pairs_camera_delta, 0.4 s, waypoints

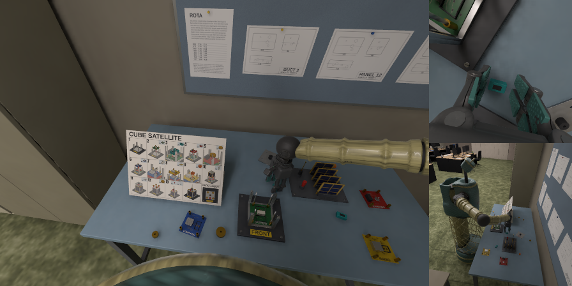R 273 185 827, 0 73 68, -19 -67 72, 48. Base. Camera 742, 0 -73 -68

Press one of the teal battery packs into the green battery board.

position x=+0 y=+14 z=+11 rotation rx=+0.1 ry=-0.1 rz=-0.1 | base forward=+0 left=+0 turn_left=+0.0
